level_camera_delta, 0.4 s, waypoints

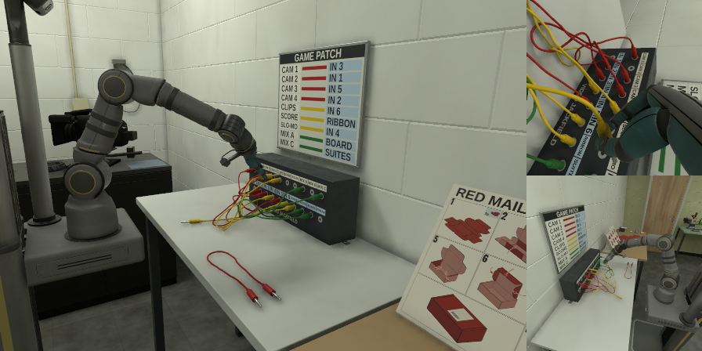R 6 268 1107, 62 78 4, -13 5 99, 4, tips 13 27 104, 13 49 106, 5 38 52. Base. Camera 459, 0 24 97, 100 -1 0

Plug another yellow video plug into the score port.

R514527541504462500496t502518494i503482493m500500501 B500500500
